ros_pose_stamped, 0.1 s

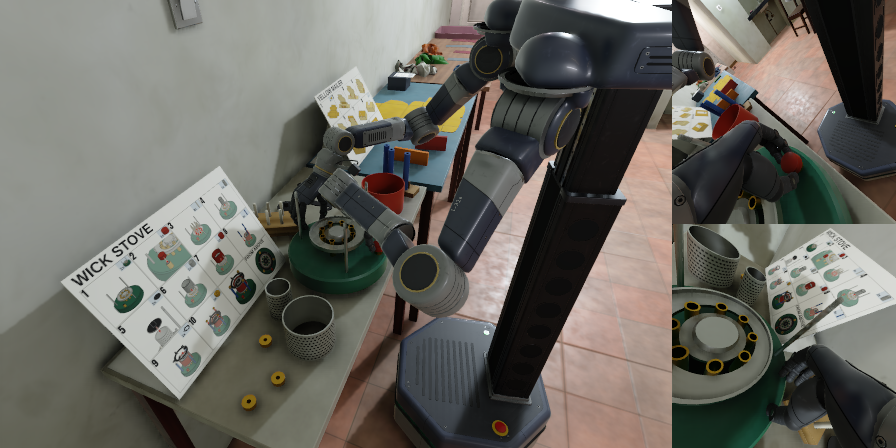R 527 -11 70, 1 1 -100, 66 75 1, 42, tips 18 17 125, 21 74 125, 4 75 125, -12 75 122, -28 77 109. L 335 79 84, 0 0 -100, 52 85 0, 23, tips 18 -28 124, 23 -69 126, 5 -63 124, -10 -40 60, -21 -40 54. Base. Camera 264 828 700, 18 -78 -59, -98 -20 -4
right_pose: {position: {x: 0.5271, y: -0.0110, z: 0.0696}, orientation: {x: 0.355, y: 0.935, z: 0.008, w: 0.001}}
right_gripper: {position: 0.0419}
right_thumb: {thumb_x: 0.0177, thumb_y: 0.0175, thumb_z: 0.1247}
right_index: {index_x: 0.0210, index_y: 0.0742, index_z: 0.1251}
right_middle: {middle_x: 0.0041, middle_y: 0.0745, middle_z: 0.1253}
right_ring: {ring_x: -0.0124, ring_y: 0.0752, ring_z: 0.1218}
right_little: {little_x: -0.0275, little_y: 0.0766, little_z: 0.1095}
left_pose: {position: {x: 0.3346, y: 0.0789, z: 0.0844}, orientation: {x: 0.269, y: 0.963, z: 0.001, w: 0.001}}
left_gripper: {position: 0.0233}
left_thumb: {thumb_x: 0.0180, thumb_y: -0.0275, thumb_z: 0.1241}
left_index: {index_x: 0.0232, index_y: -0.0689, index_z: 0.1258}
left_middle: {middle_x: 0.0055, middle_y: -0.0626, middle_z: 0.1242}
left_ring: {ring_x: -0.0097, ring_y: -0.0400, ring_z: 0.0599}
left_little: {little_x: -0.0212, little_y: -0.0397, little_z: 0.0540}
base: {forward: 0.0000, left: 0.0000, turn_left: 0.000}

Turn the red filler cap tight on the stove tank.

right_pose: {position: {x: 0.5267, y: -0.0122, z: 0.0622}, orientation: {x: 0.355, y: 0.935, z: 0.009, w: 0.003}}
right_gripper: {position: 0.0408}
right_thumb: {thumb_x: 0.0149, thumb_y: 0.0185, thumb_z: 0.1248}
right_index: {index_x: 0.0209, index_y: 0.0744, index_z: 0.1245}
right_middle: {middle_x: 0.0040, middle_y: 0.0747, middle_z: 0.1254}
right_ring: {ring_x: -0.0125, ring_y: 0.0750, ring_z: 0.1217}
right_little: {little_x: -0.0274, little_y: 0.0774, little_z: 0.1088}
left_pose: {position: {x: 0.3314, y: 0.0792, z: 0.0846}, orientation: {x: 0.480, y: 0.877, z: 0.000, w: 0.001}}
left_gripper: {position: 0.0085}
left_thumb: {thumb_x: 0.0135, thumb_y: -0.0356, thumb_z: 0.1220}
left_index: {index_x: 0.0233, index_y: -0.0604, index_z: 0.1236}
left_middle: {middle_x: 0.0065, middle_y: -0.0647, middle_z: 0.1243}
left_ring: {ring_x: -0.0097, ring_y: -0.0410, ring_z: 0.0573}
left_little: {little_x: -0.0210, little_y: -0.0401, little_z: 0.0530}
base: {forward: -0.0001, left: 0.0001, turn_left: 0.000}
